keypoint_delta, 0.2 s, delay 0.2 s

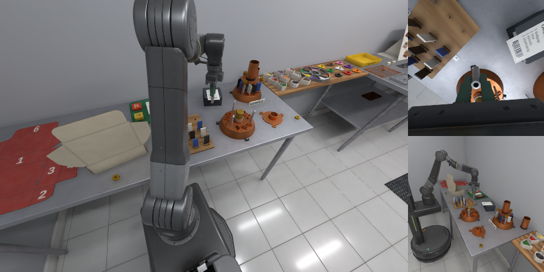R 45 440 670, -1 100 0, 33 0 95, 15. Base. Head -26 49. Camera 636, 0 76 65, 100 0 0

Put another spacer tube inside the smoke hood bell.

R599457516503499504500499495 B500500500
